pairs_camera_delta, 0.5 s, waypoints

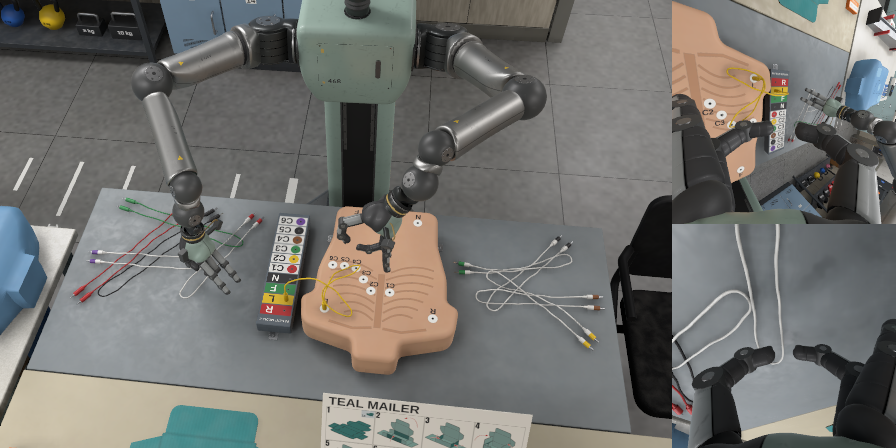R -360 129 1805, 0 68 73, 86 38 -35, 18, tips 0 -19 129, 23 102 129, 0 17 131, -23 103 129. L 35 49 1526, -60 58 55, -80 -44 -41, 22, tips 0 21 129, 23 -99 132, 0 -19 131, -23 -102 129. Base. Camera 1571, -2 -59 -81

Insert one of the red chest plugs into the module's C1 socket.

R: position x=+2 y=+25 z=+35 rotation rx=-0.2 ry=+0.0 rz=-0.1 grip=-1 thumb thumb_x=+0 thumb_y=+0 thumb_z=+0 index index_x=+0 index_y=+0 index_z=+0 middle middle_x=+0 middle_y=+0 middle_z=+0 ring ring_x=+0 ring_y=+0 ring_z=+0 | L: position x=+0 y=+0 z=+0 thumb thumb_x=+0 thumb_y=+0 thumb_z=-1 index index_x=+0 index_y=-4 index_z=-3 middle middle_x=+0 middle_y=+0 middle_z=+0 ring ring_x=+0 ring_y=+1 ring_z=+1 | base forward=+0 left=+0 turn_left=+0.0
